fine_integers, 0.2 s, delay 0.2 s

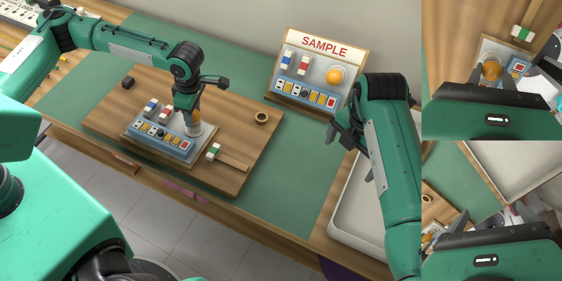R 603 -361 219, 0 1 -100, -28 -96 -1, 110. L 542 60 106, 0 0 -100, -94 -34 0, 43. Camera 68 -448 942, 43 40 -81, 64 -77 -4
60339,-36105,21861,-31048,4401,24,11000,54187,5982,10569,-25744,18003,13,4347

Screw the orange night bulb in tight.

60354,-36112,21859,-31047,4403,26,11000,54134,6022,10496,-15575,27283,19,4044
